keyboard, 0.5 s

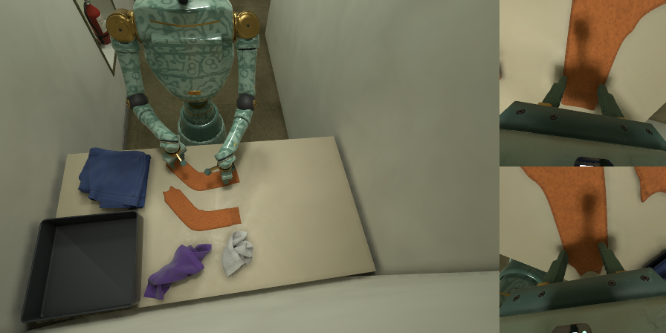R -250 1153 542, -1 100 1, -62 0 -78, 57. L -12 1151 474, 0 100 -1, -24 0 97, 57. Base. Camera 1186, 9 90 42, 100 -10 0

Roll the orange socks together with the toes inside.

R> d1 L> a2 r1 w1
